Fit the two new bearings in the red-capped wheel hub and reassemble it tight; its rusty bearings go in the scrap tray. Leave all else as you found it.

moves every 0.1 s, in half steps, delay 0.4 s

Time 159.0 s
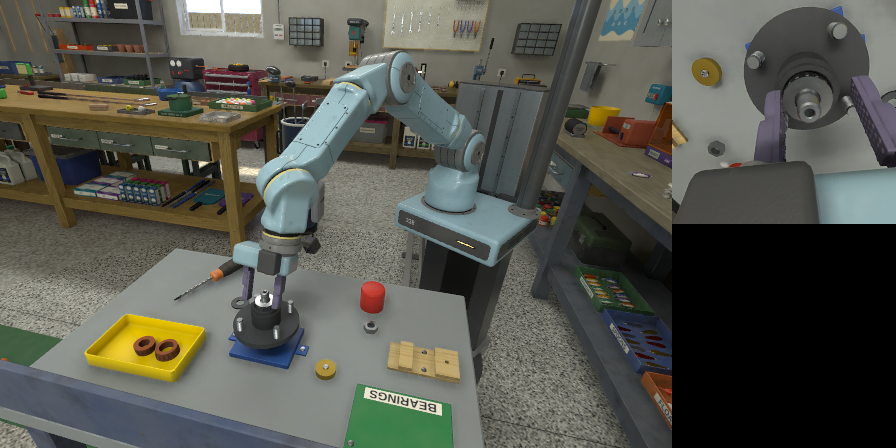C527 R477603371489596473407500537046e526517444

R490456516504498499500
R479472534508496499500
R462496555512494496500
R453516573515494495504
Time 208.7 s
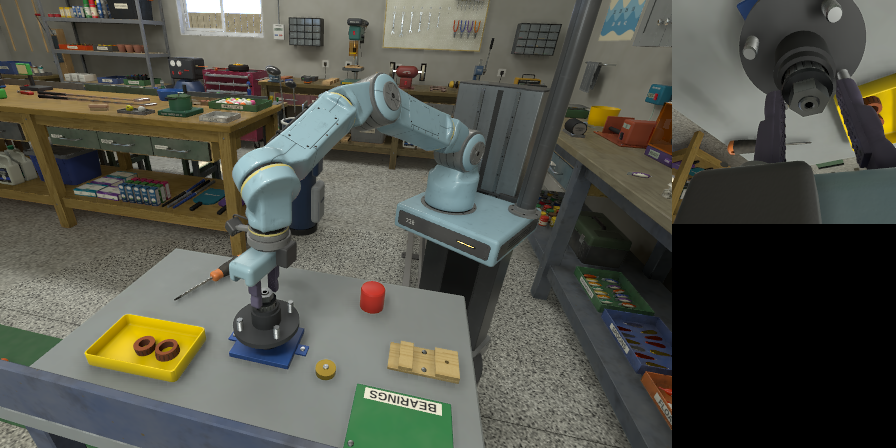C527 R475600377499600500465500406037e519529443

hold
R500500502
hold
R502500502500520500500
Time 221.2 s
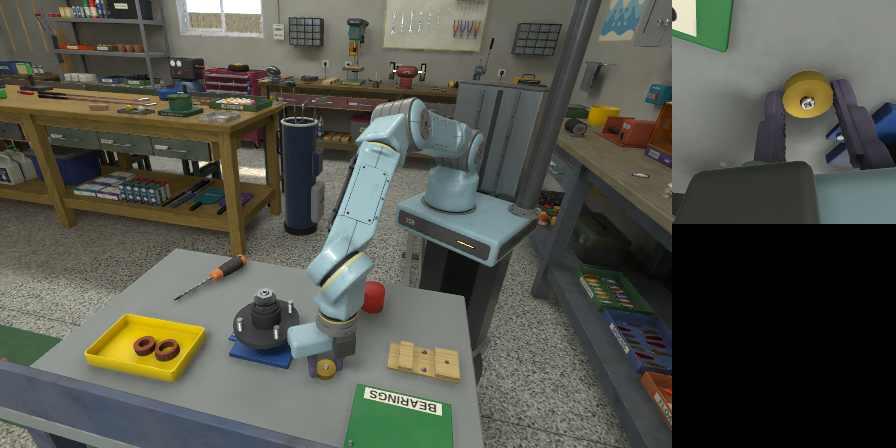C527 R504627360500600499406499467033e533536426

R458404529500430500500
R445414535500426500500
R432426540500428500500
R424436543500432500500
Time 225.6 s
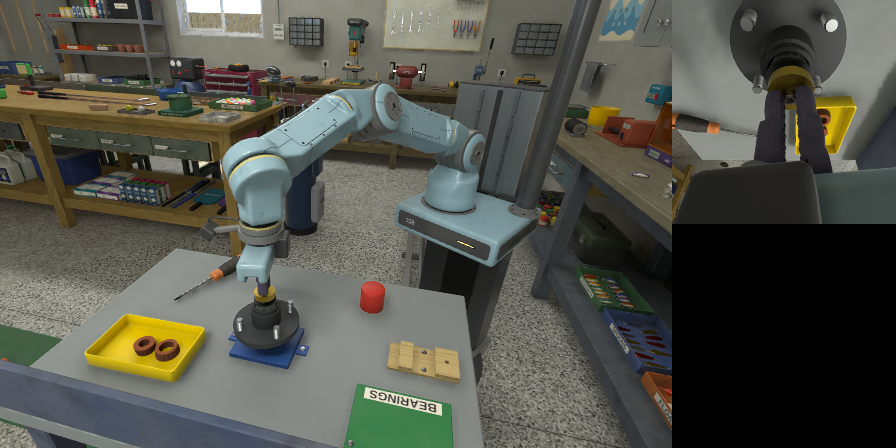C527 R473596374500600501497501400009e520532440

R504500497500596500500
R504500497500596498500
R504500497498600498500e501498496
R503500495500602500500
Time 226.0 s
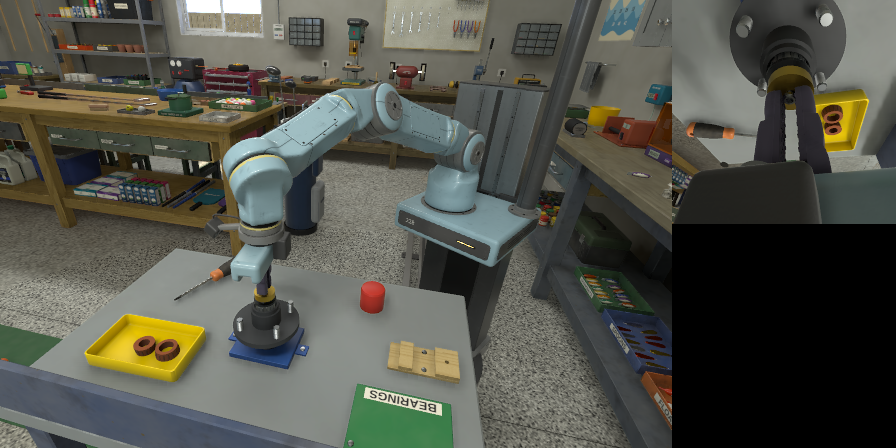C527 R473596374500600500476500403008e521532439

R501500496500602500500
R501500496500600500500
R501500496500604500500
R499500496498602500500
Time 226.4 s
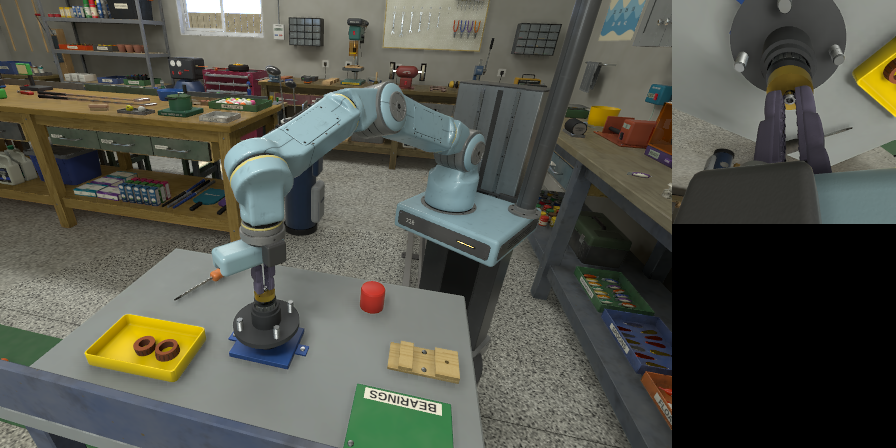C527 R474596374501600500416500445008e522531438

R499500496498602500500
R497500496500602498500
R497500496500602498500
R497500496498602500500
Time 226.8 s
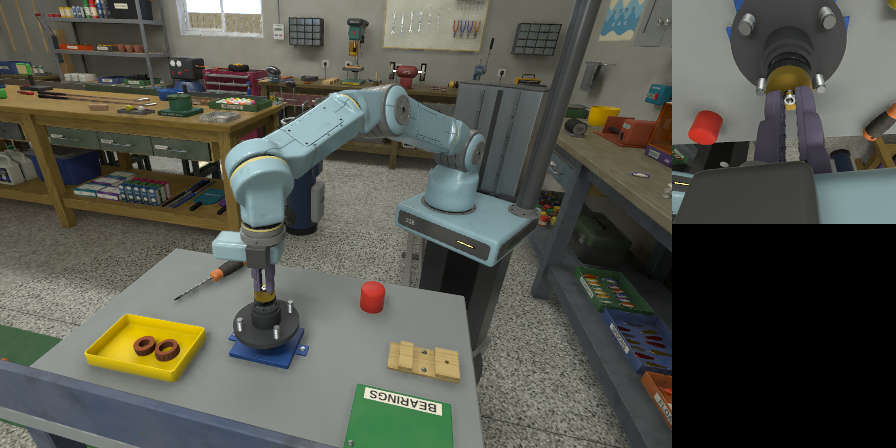C527 R474596373500600500402500521008e524531436

R497500496498602500500
R496500499500602498500
R496500499500602498500
R496500499498602498500
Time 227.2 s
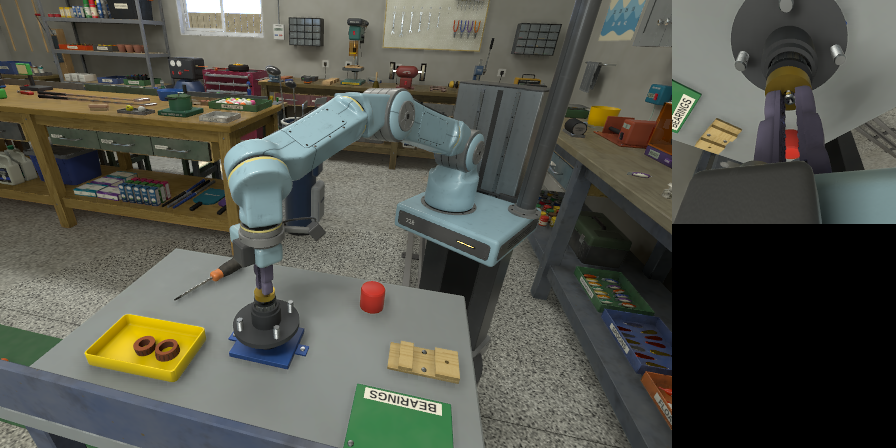C527 R474596372500600500445500584008e526532434

R496500501498602500500e500500500
R496500501498602500500
R496500503498602500500
R498500502498602500500
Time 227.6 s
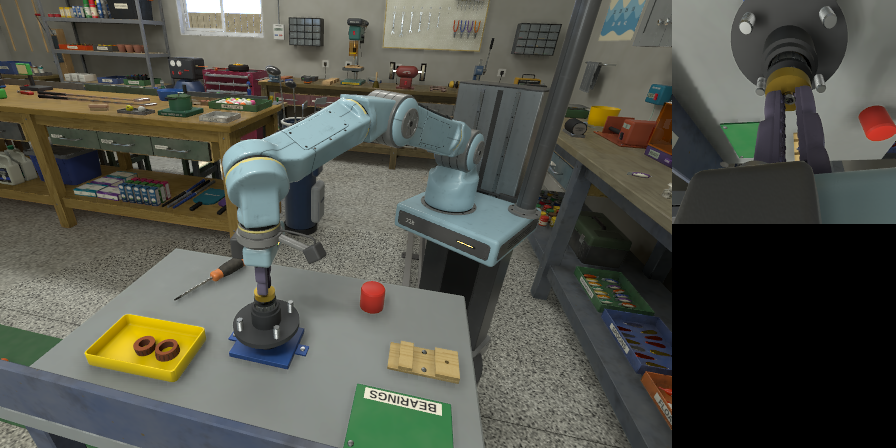C527 R473596372500600500520500598008e528534432

R498500502498602498500
R498500502498602498500
R498500502500602500500
R500500502500602500500
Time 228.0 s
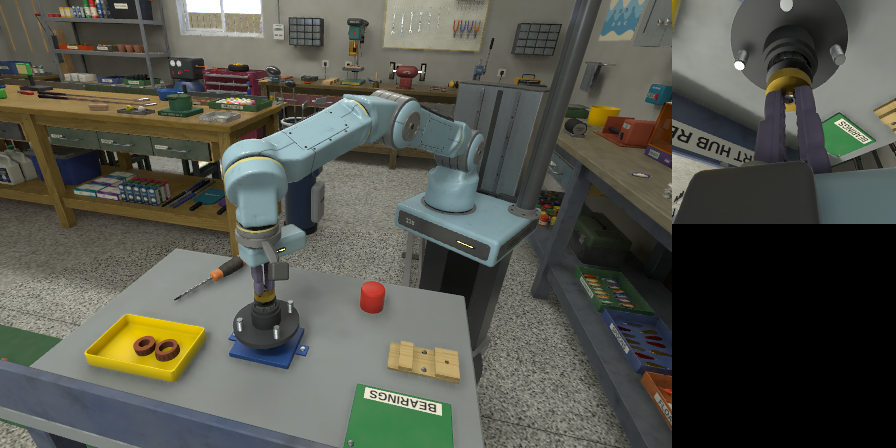C527 R472596372499600500583500556008e529534431

R500500502498600500500
R500500502498572500500
R500500500498528500500
R500500500500506500500
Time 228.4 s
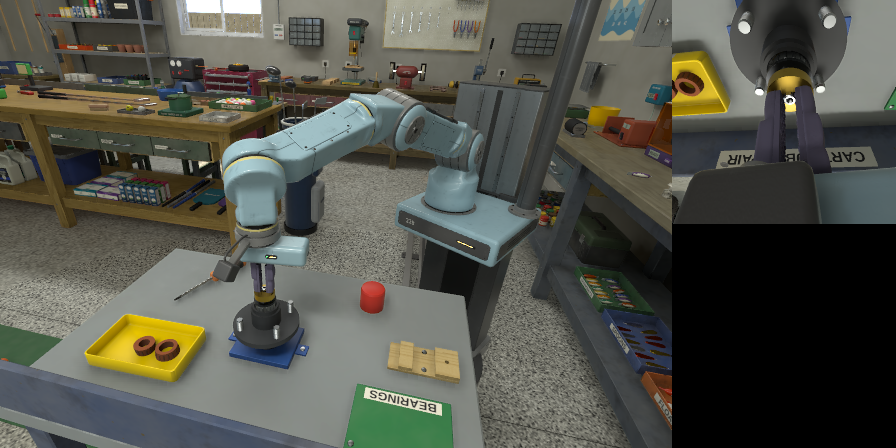C527 R472596373500600500598501481008e530534429

hold
hold
R496500501500500500510
R494500503500492500509
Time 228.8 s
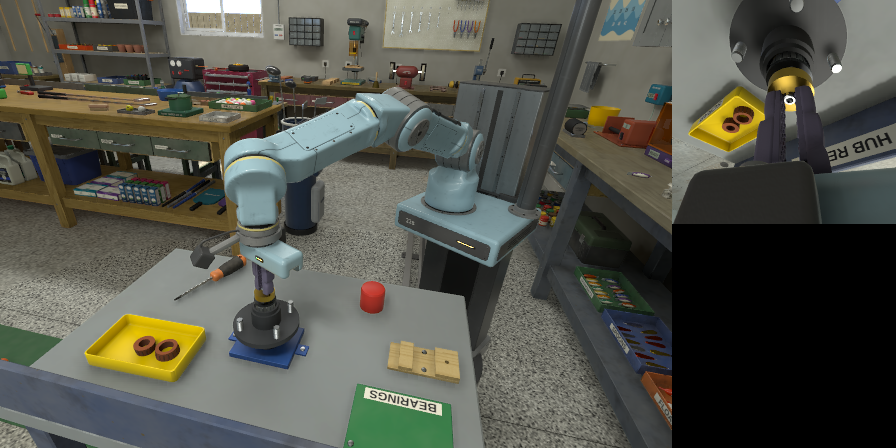C527 R472596374499600500576501435008e532533428

R494500501500456500500
R495500497500418500500
R497500494500400500500
R499500492500398500500
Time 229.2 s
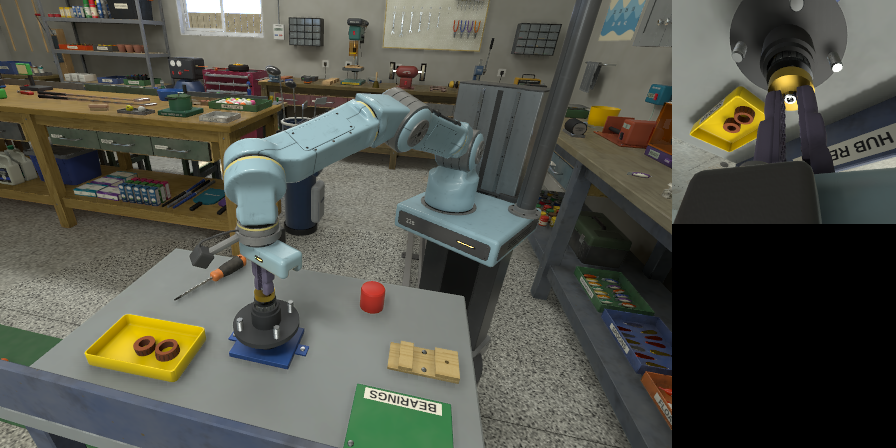C527 R472596374499600500576501436014e532534428

R501500494500398502500
R501500494502398502500
R503500493502398500500
R503500493500398500500
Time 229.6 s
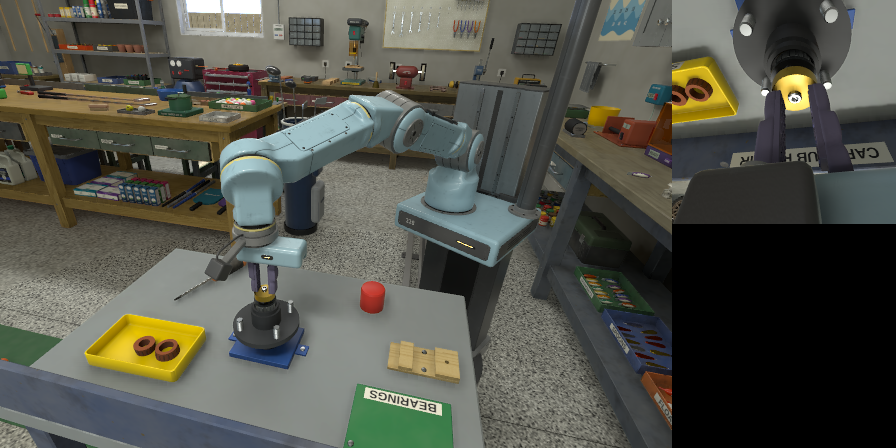C527 R471596373500600500600500491018e530535430

R505500495500398500500
R508500497502396502500
R508502499502396502500
R508500499500392500500
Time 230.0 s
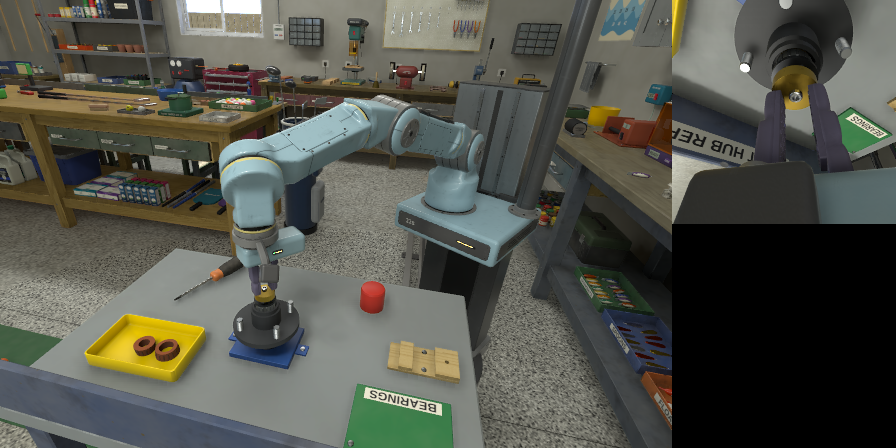C527 R471596371500600500577500564018e528536430

R508498501500392500500
R509500503500394502500
R507500503500394502500
R505500505502394500500
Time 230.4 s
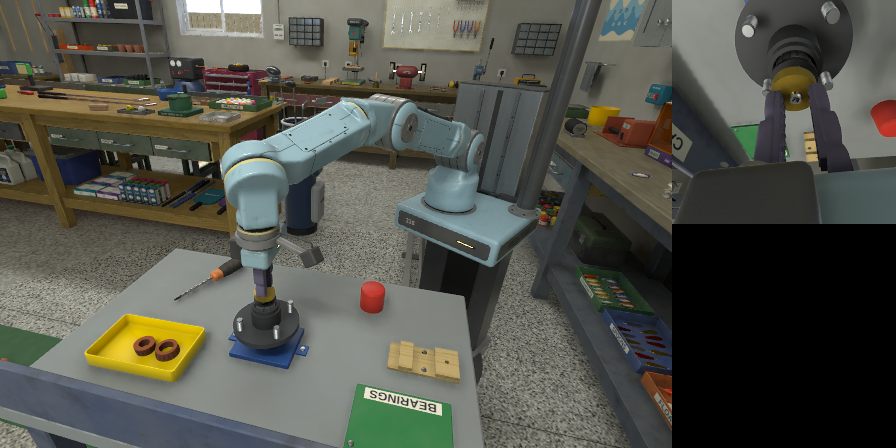C527 R473596371500600500508500600018e527535431

R505500505502394500500
R505500507500392500500
R503500508500394502500
R499500508500396502500e487490518
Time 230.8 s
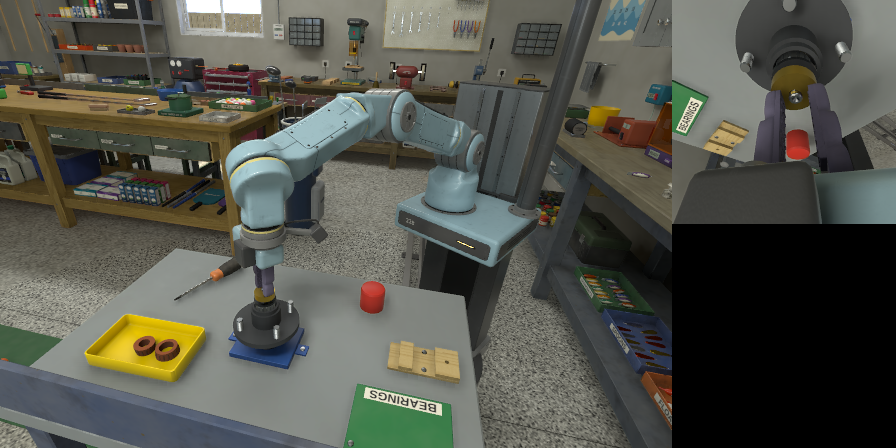C527 R474596371500600500433500574018e526532433

R499500506500398500500e483496519
R497500507500400500500
R497500507500400502500
R495500505500402502500
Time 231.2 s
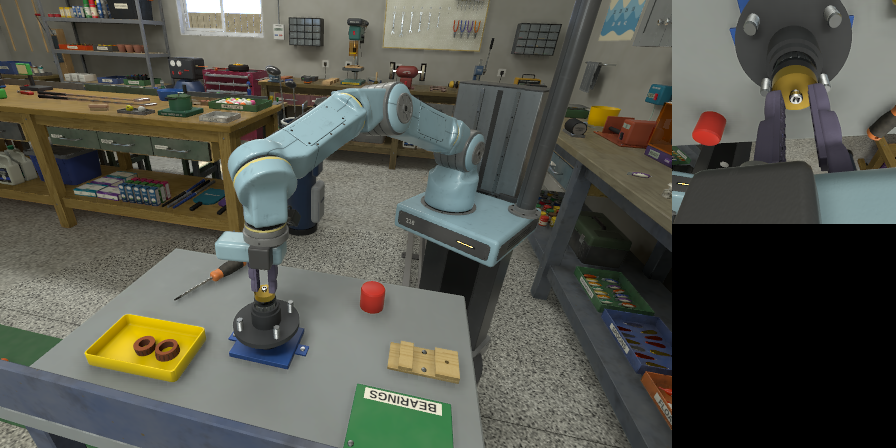C527 R475596373500600500400500502018e525530436

R493500505502402500500
R494502501502400500500e478522514
R493502495500400500482e470534517
R491498497500430500500
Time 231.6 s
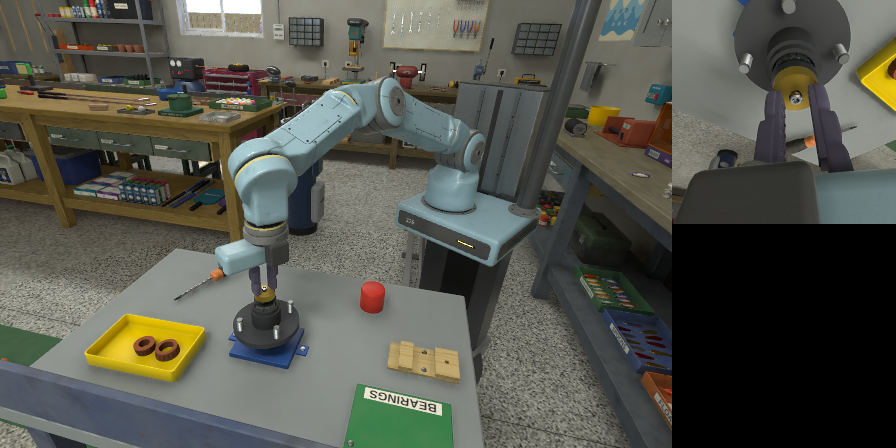C527 R475596374500600500427500432018e522529439

R498500498500472500500e490510504
hold
hold
R502500500500532500500e511492492
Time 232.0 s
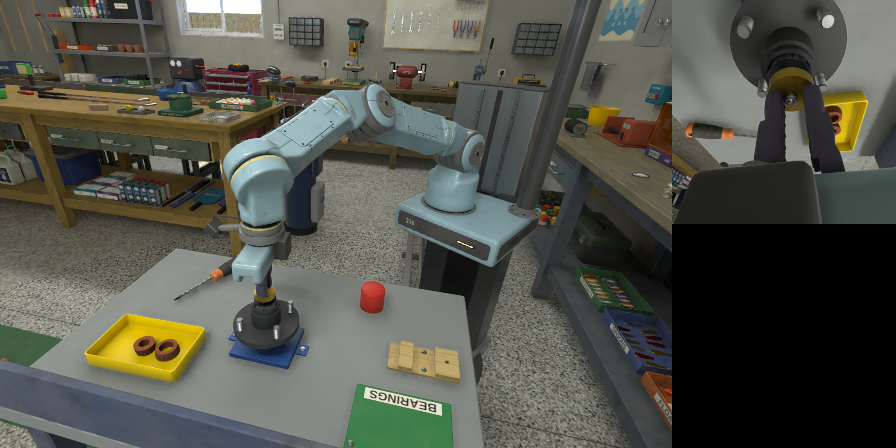C527 R473596374500600500491500400010e518534442

R504500499500574500500e523482482
R506500499500596500500e531478477
R506498497500602500500
R504498497500604500500
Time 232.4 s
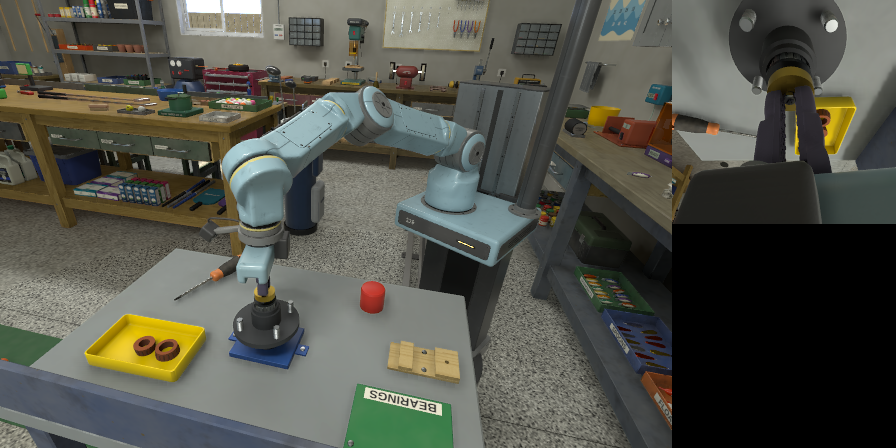C527 R473596374500600500494500400008e517535443

R503498495498602500500
R503498495498602500500
R503498495498602500500
R501498496500602500500
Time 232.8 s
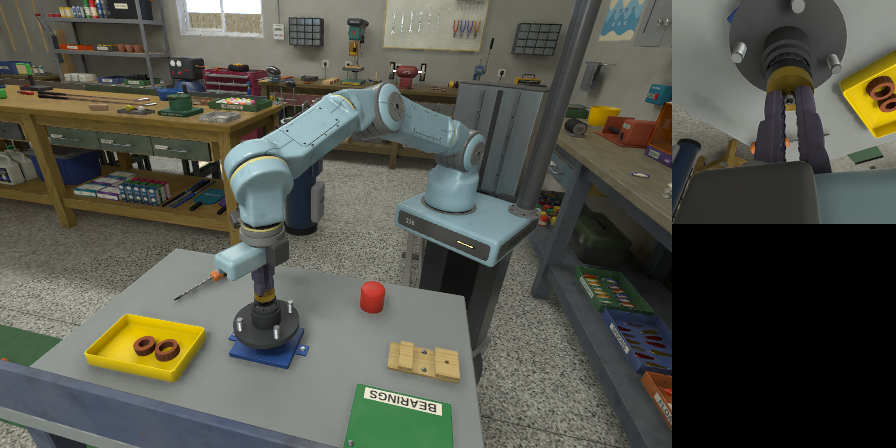C527 R474596374500600501430501429008e522532439

R501498494500600498500
R499498494498600498500
R499498494498602500500
R497498496500604500500
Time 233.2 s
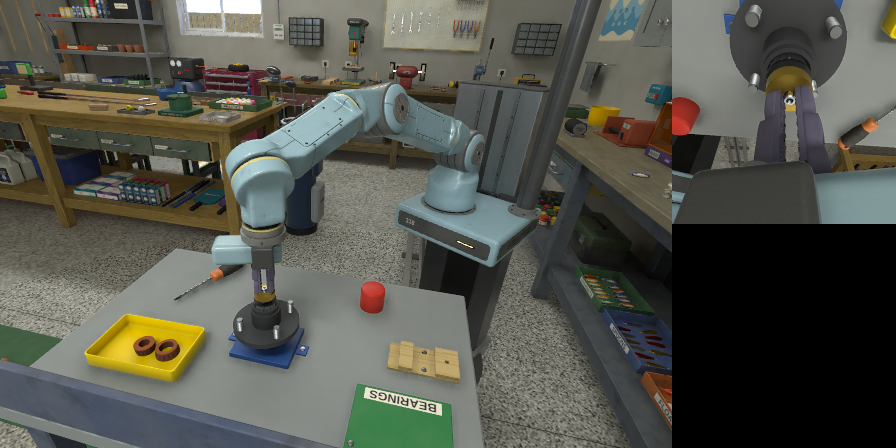C527 R474597373500600500400500499008e524531437

R497498496500604500500
R497498496498602500500
R495498497498602500500
R496498499498602498500
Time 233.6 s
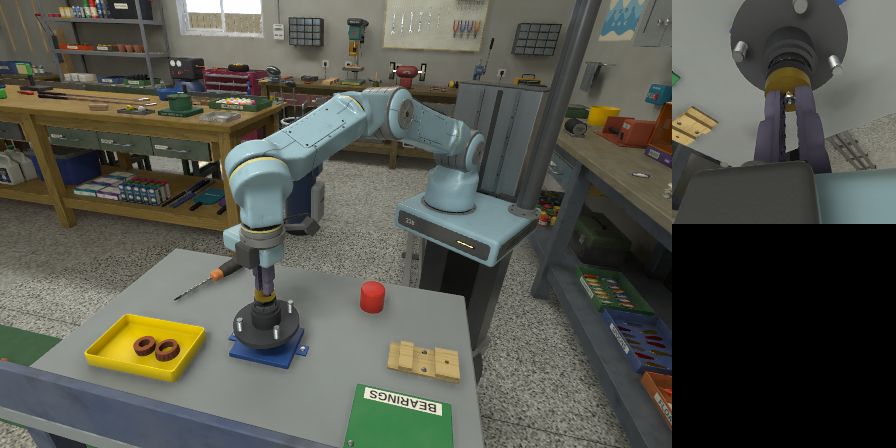C527 R474597372500600500428500570008e526532435

R496498499498604498500
R496498501500602500500
R496498501500602500500
R496498501498604500500
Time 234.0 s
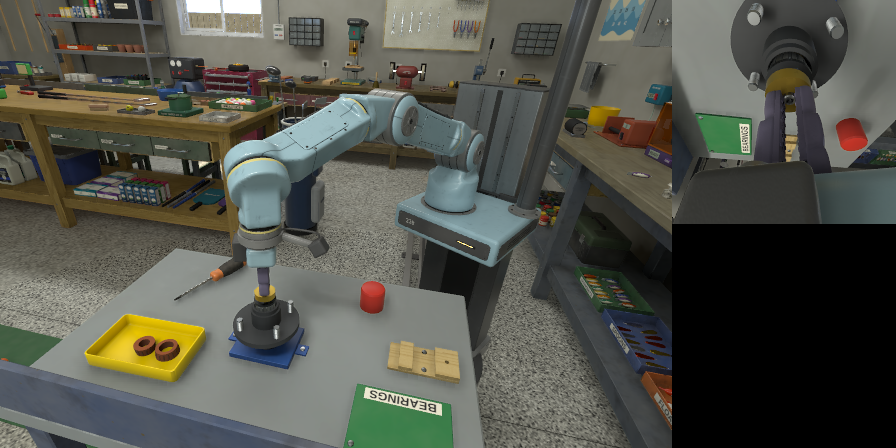C527 R473597372500600500498500600008e527533432

R496498503498602500500
R496500503498602500500
R498500502498602500500
R498500502498602500500
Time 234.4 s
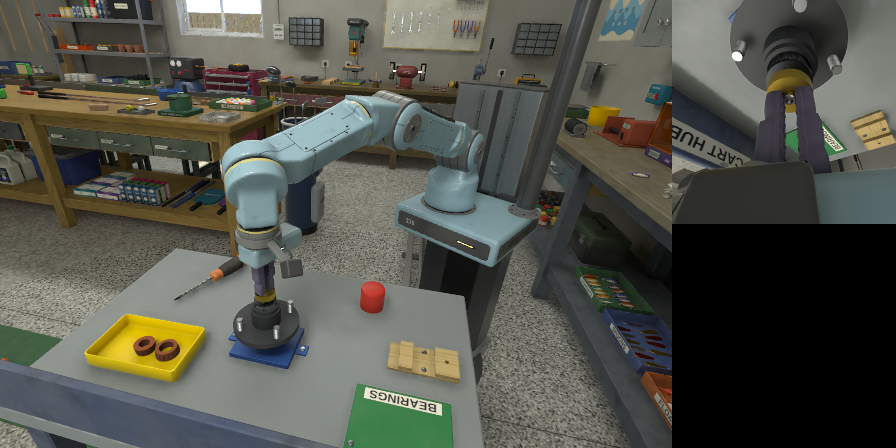C527 R472596372500600500569500572008e529534430

R501500504498602498500
R501500504498602498500
R500500502500592500500
R500500502500554500500
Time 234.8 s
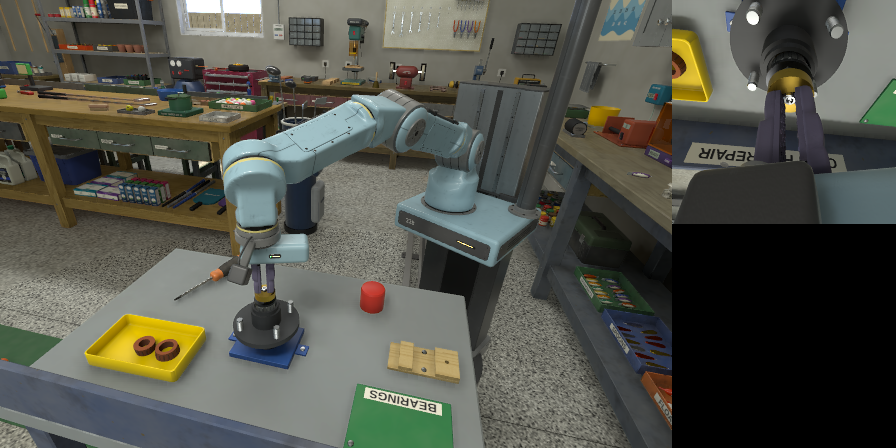C527 R472596373499600500600501502008e531534429

R500500500500518500500
hold
hold
R498500500500500500510
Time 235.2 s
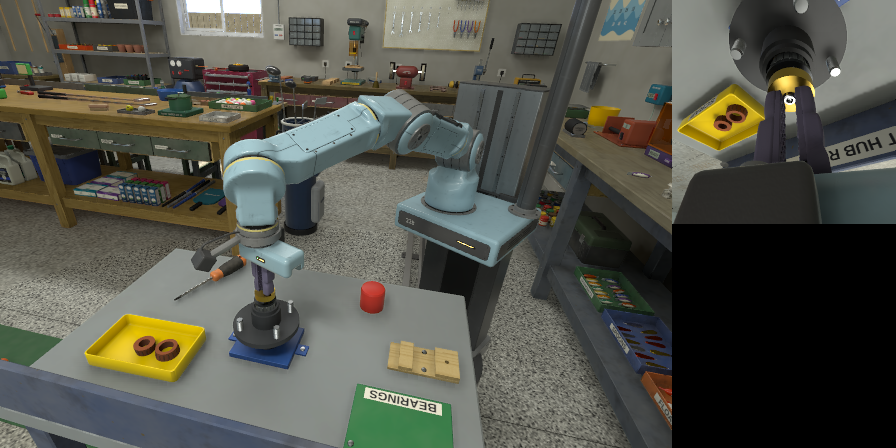C527 R472596374500600501578500438008e533534427

R494498503500492500509
R494500501500456500500
R495500497500418502500
R497500494500400502500
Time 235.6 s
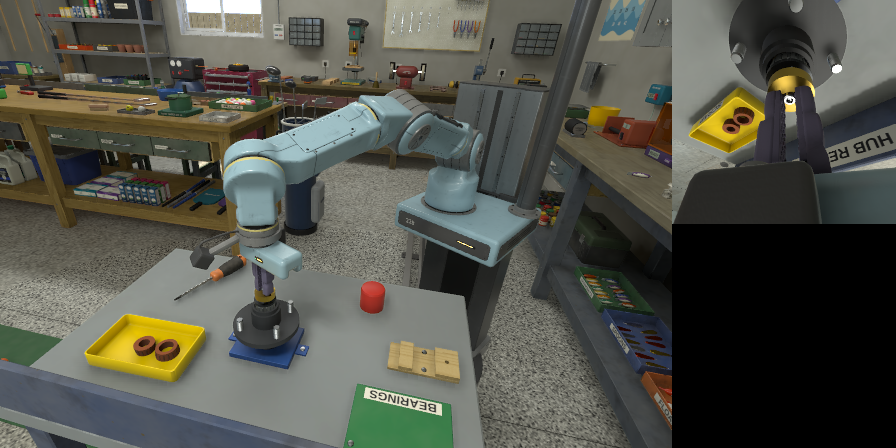C527 R472596374500600500576500435009e533534427

R499500494500398500500
R499500494502398500500
R503500491502398500500
R505500493500398500500
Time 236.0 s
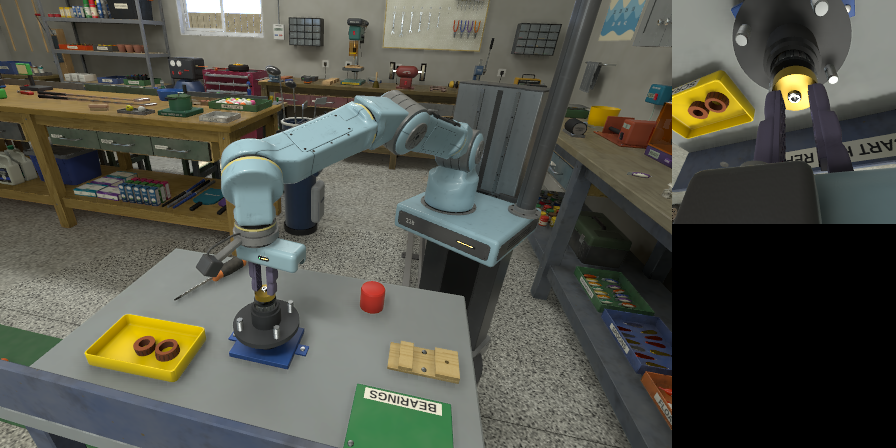C527 R471596373499600500596501472017e531535428

R503500495500398500500
R505500495500398502500
R507502495500398502500
R508500497502394500500
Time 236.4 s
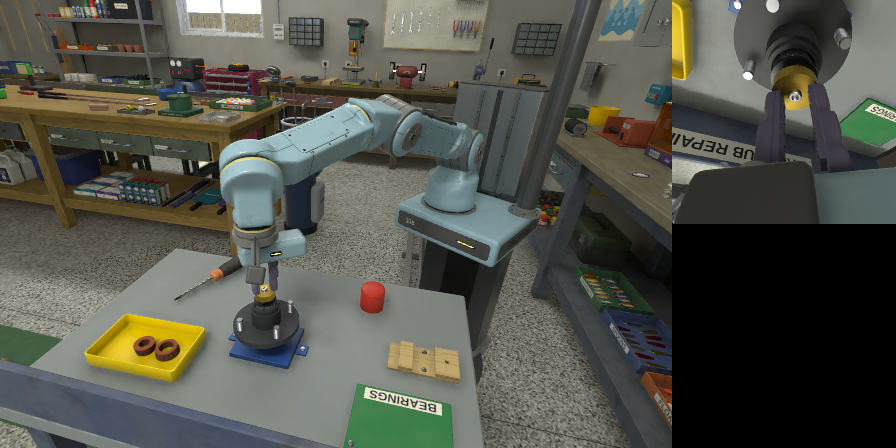C527 R471596372500600500588500548017e529537429

R506498499502394500500
R508500501500394502500
R509500503500394502500
R509500503500392500500
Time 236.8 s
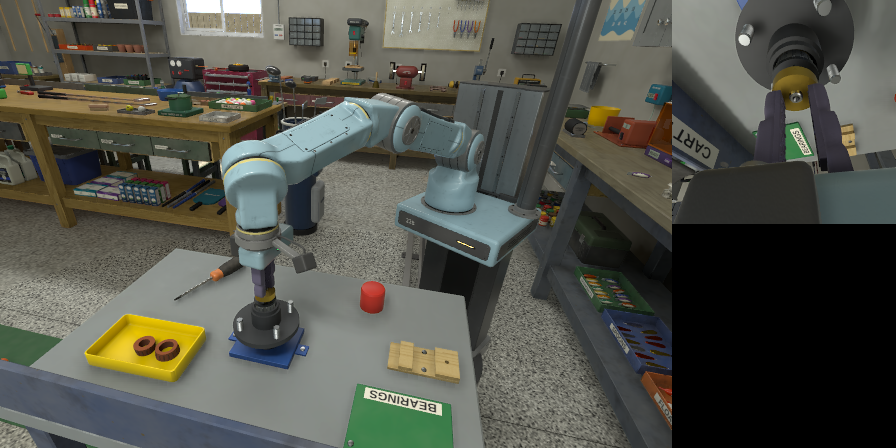C527 R473596371500600499528501596017e528535430

R505502505502392500500
R503498508500394502500
R505500507500394502500
R503500508500396500500e487490518
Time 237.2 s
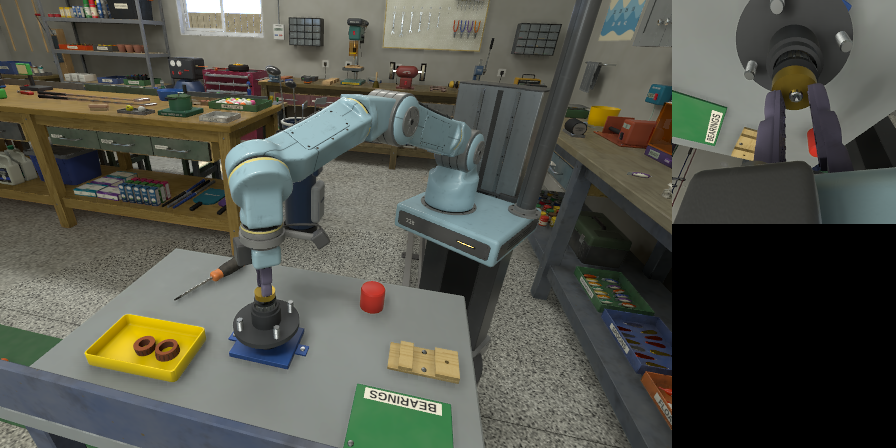C527 R474596371500600500449500586017e528533432

R499500506502398500500e487498516
R497500507500400502500
R499500506500398500500
R497500507500398500500
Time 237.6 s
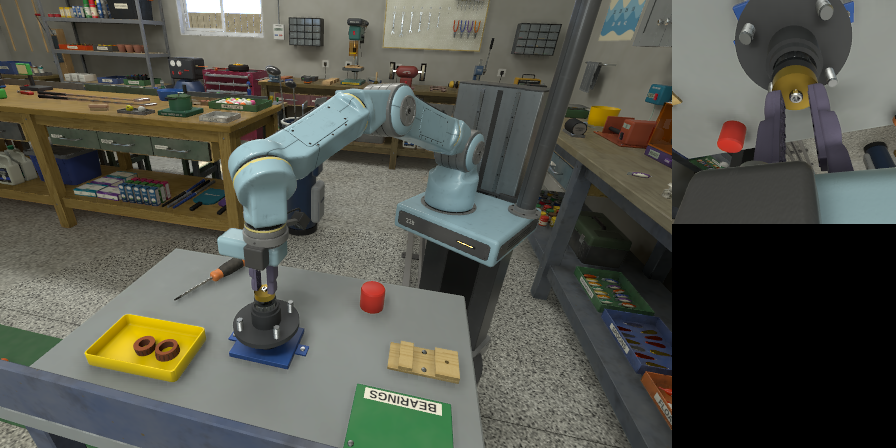C527 R475596372500600500402500522017e526530435

R493500507500400500500
R495500505500400502500
R494502499500400502500e478516516
R493502495502402500482e469536519
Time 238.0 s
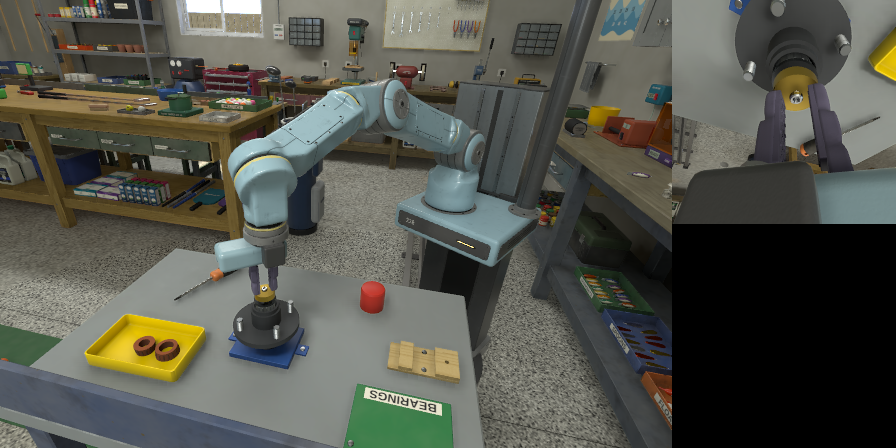C527 R475596374500600500415501447017e523529438

R491500497502430500500
R496500499500472500500
hold
R500500500500500500500
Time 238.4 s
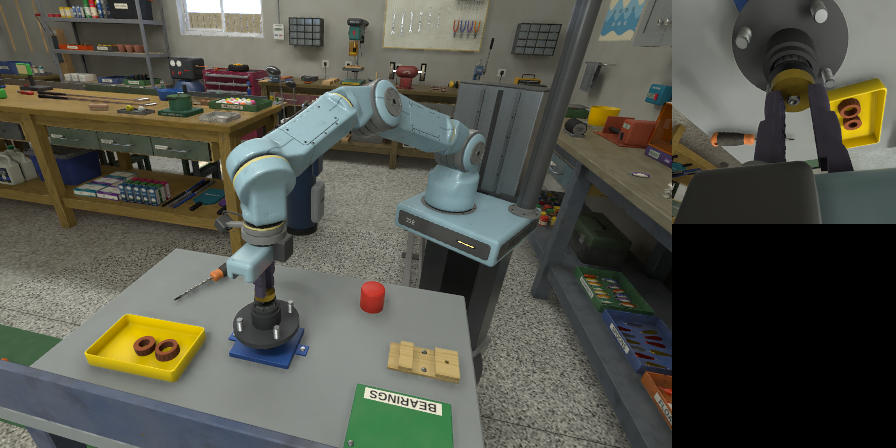C527 R474597374500600500476500403017e520531441

hold
hold
hold
R502500500500542500500e509492494
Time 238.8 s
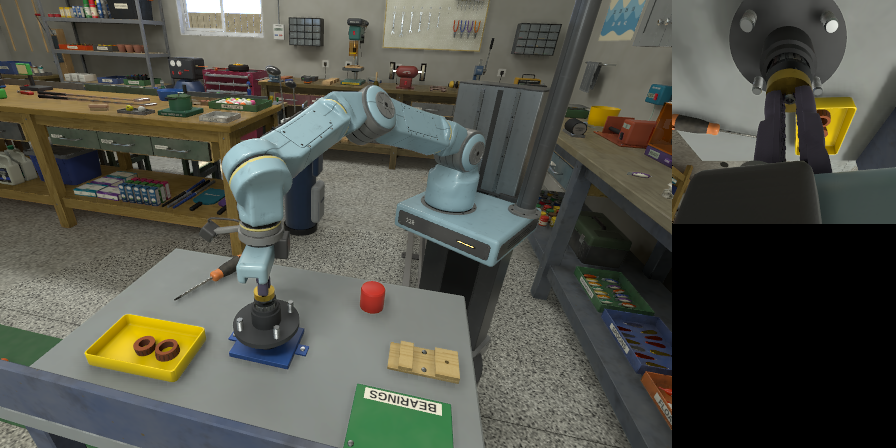C527 R473596374500600501497501400008e518534442

R504500499498584500500
R504500497498600500500
R504500497500600500500
R504498497500600500500
R503498495500600500500
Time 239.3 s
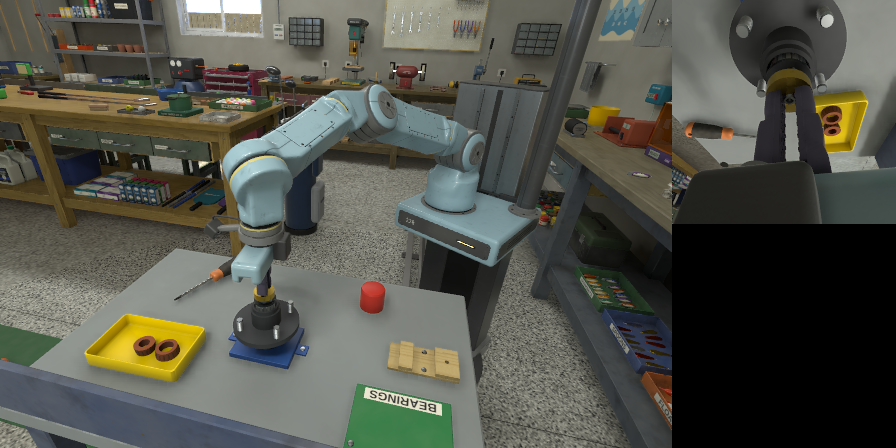C527 R473596374500600501476501403008e518534441

R501498496498602498500
R501498496498602500500
R501498496500602500500
R499498496500604500500
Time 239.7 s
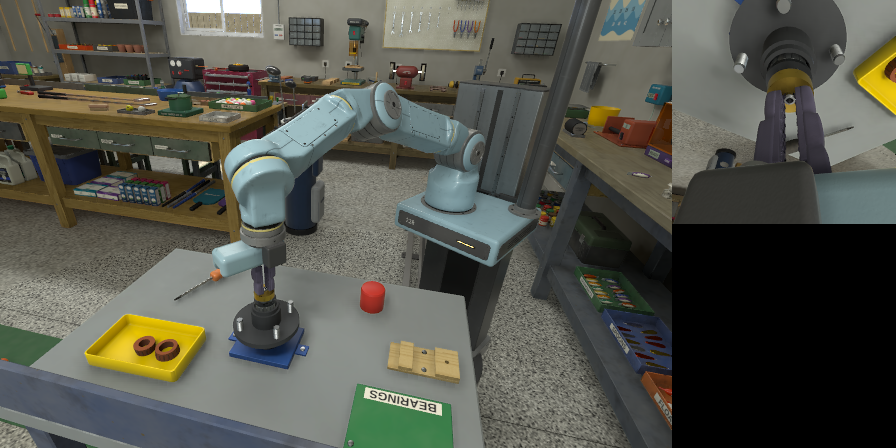C527 R474597374500600501415500447008e520532440

R499498496500604500500
R499498496498604500500
R497498496498604500500
R500500500500490500500
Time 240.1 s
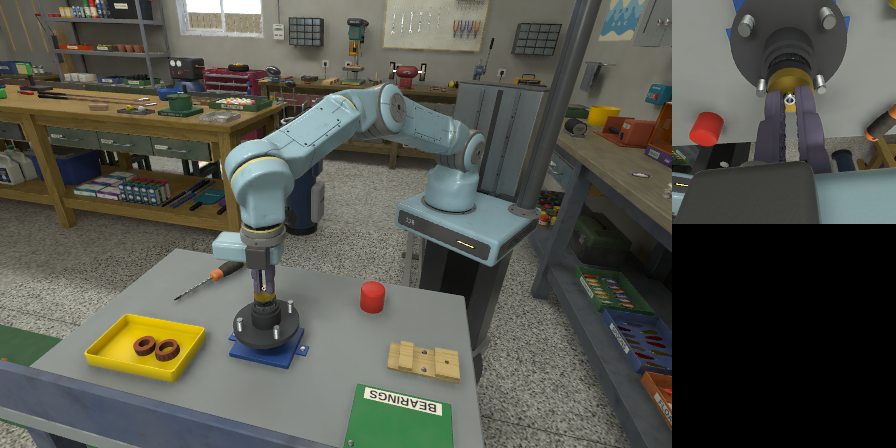C527 R474597373500600500402500522008e522532438

hold
hold
hold
hold
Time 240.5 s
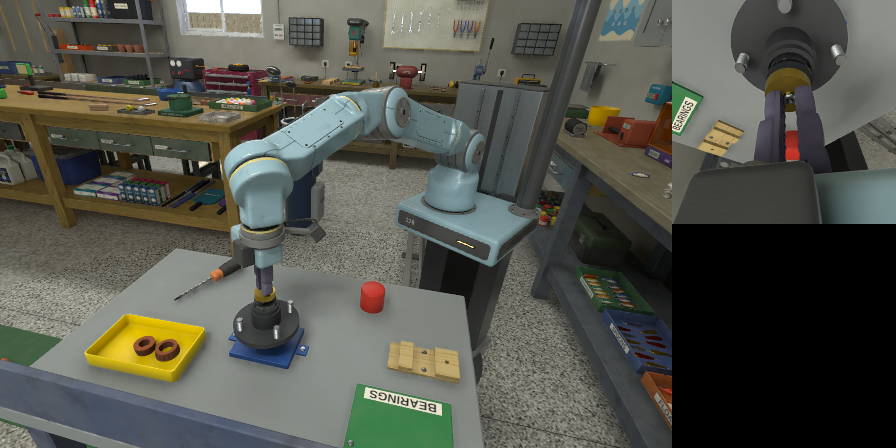C527 R474597372500600500439500579008e524532436

R500500500500500500510
hold
hold
hold
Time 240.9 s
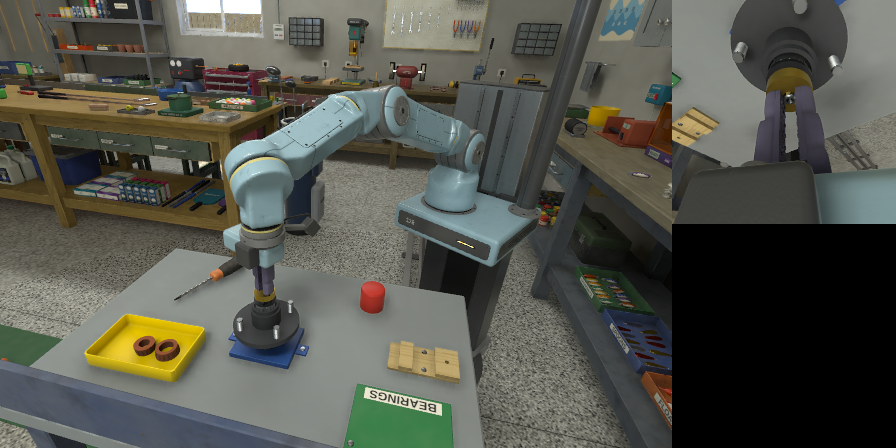C527 R474597372500600500422500562008e524532436

hold
hold
R500500500500500500481
hold
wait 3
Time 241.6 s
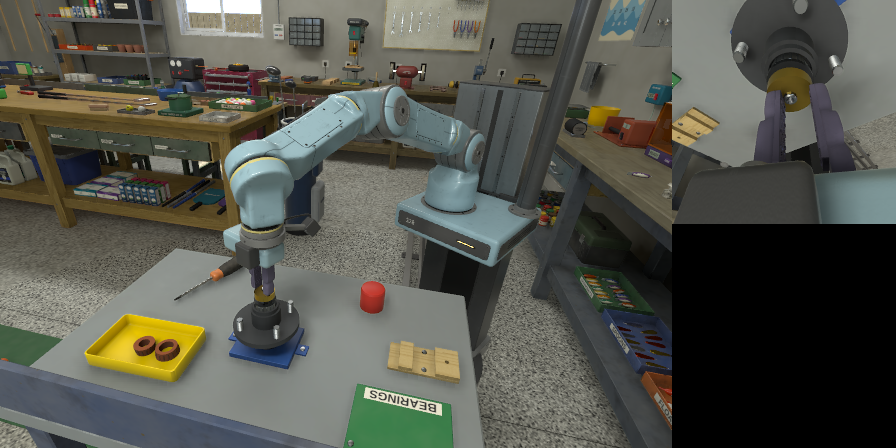C527 R474597372500600500422500562019e524532436

hold
R500500500500516500500
R498500498500558500500
R498498498500590500500
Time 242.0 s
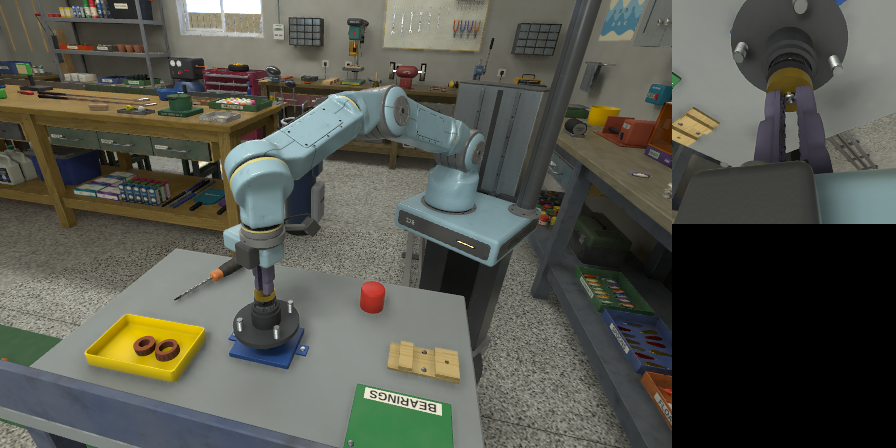C527 R474597372500600500422500562009e524532436

R496498499500600498500
R496498499500604498500
R496498499500604500500
R496498501500602500500
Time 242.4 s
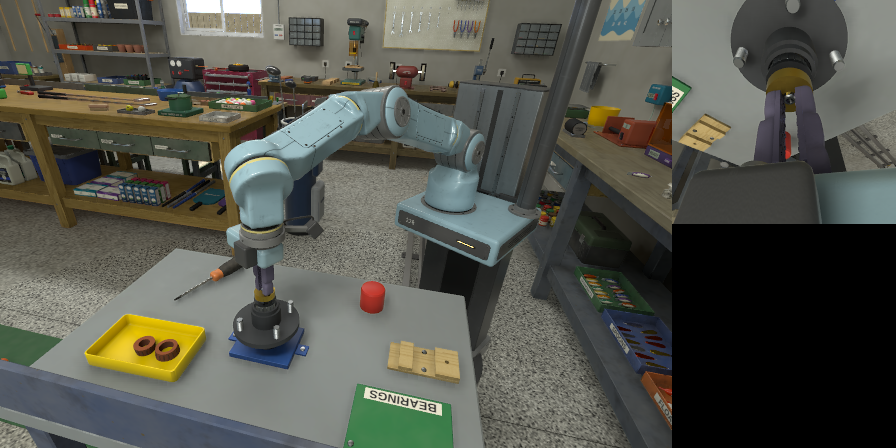C527 R474597372500600500436500577008e524532436

R496498501498604500500
R496498503498604500500
R500500500500486500500
hold
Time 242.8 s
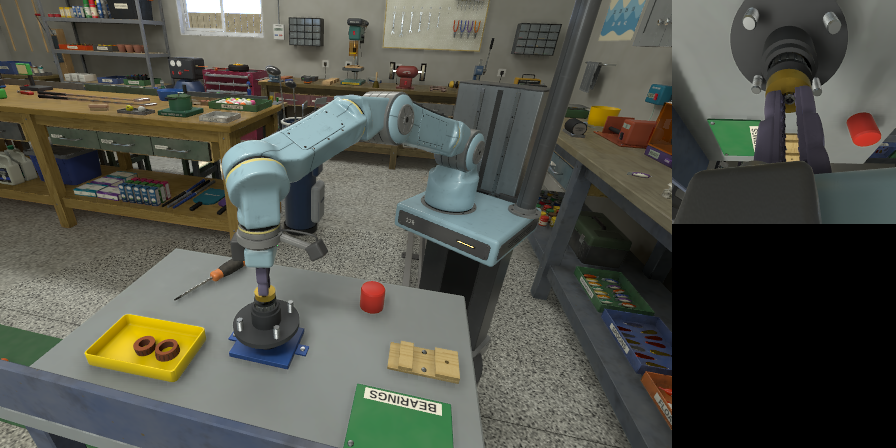C527 R473597372500600500508500600008e526534433

hold
hold
hold
R498500500500544500500
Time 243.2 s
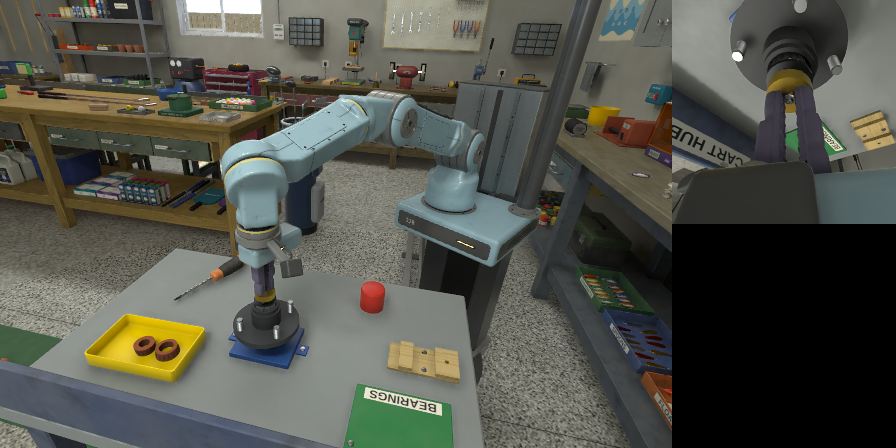C527 R472597372500600500553500585008e527534432

R498498500500586500500
R498498502500600500500
R498498502500602500500
R498498502498604500500
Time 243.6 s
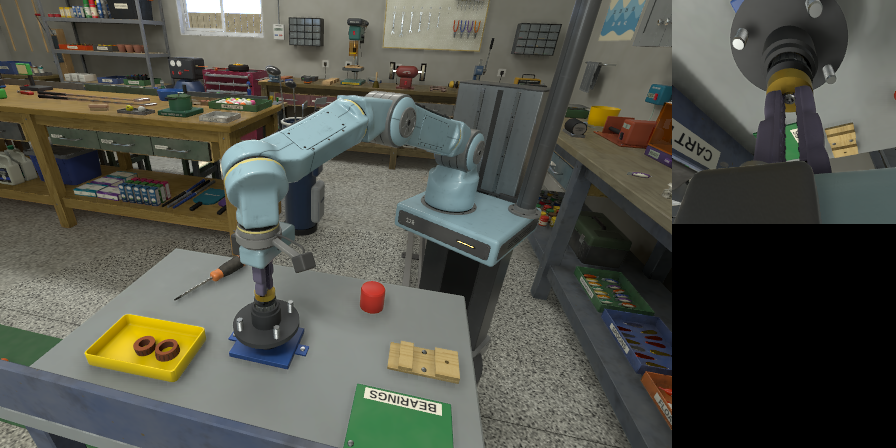C527 R473597372500600500540500591008e526534433

R498500502498602500500
R499500504498602500500
R501500504500602500500
R501500504500602500500
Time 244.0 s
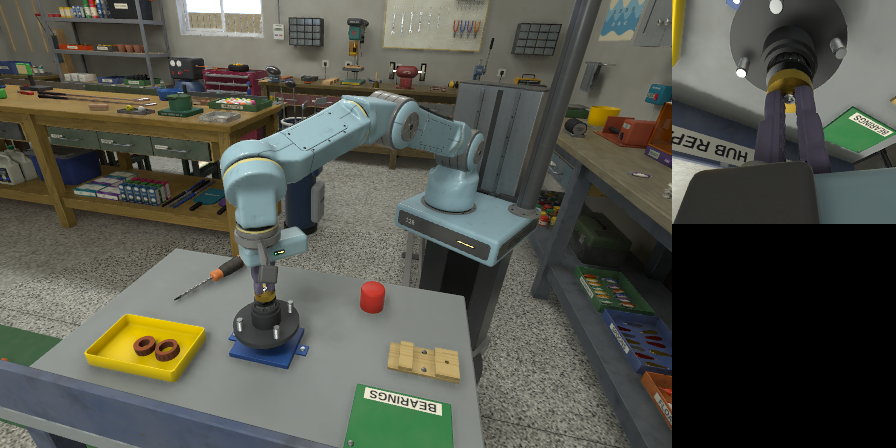C527 R472597372500600501590500543008e528534431

R502500502498602500500
R502500502498578500500
R500500500500538500500
hold
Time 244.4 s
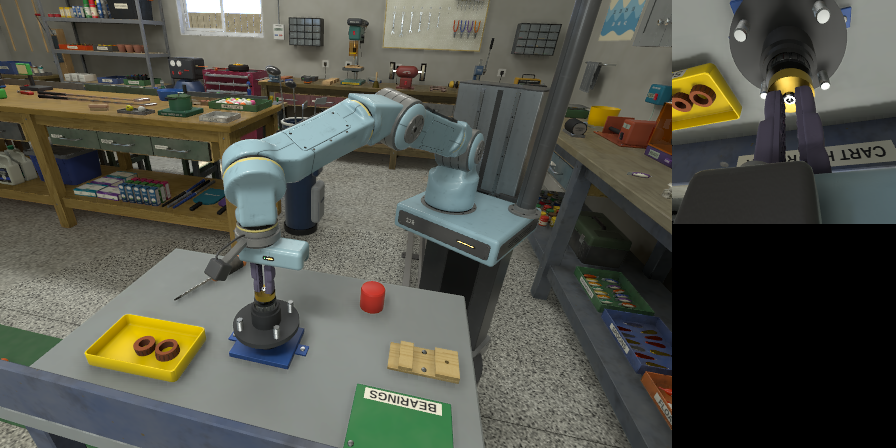C527 R472596373500600501594500466008e530534430

hold
R498500500498500500510
R496500503498492500509
R492500501498456500500
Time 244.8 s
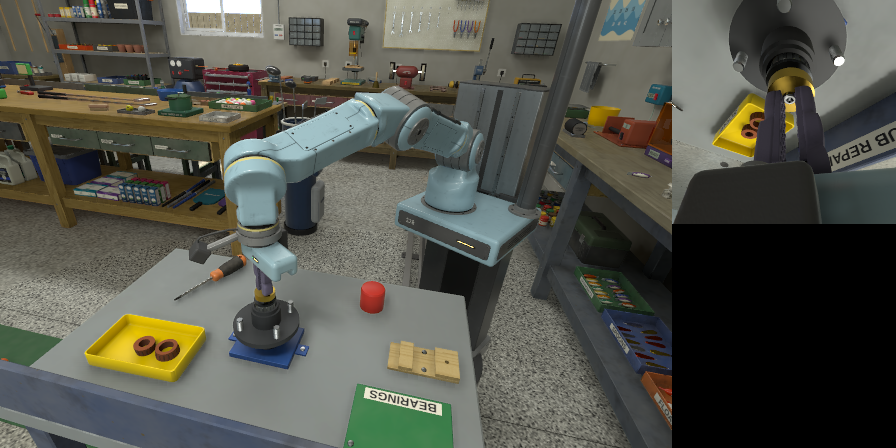C527 R472596374500600500562500422008e532533428

R494500499500418502500
R495500497500400502500
R499500492500398500500
R497500492502398500500
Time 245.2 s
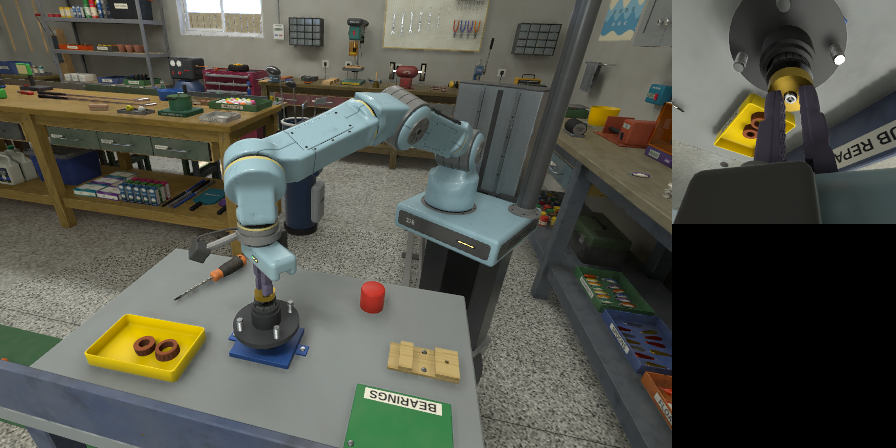C527 R472596374500600500563500423016e532533429

R499500494502398502500
R503500493500398500500
R503500493500398500500
R503500495502396502500
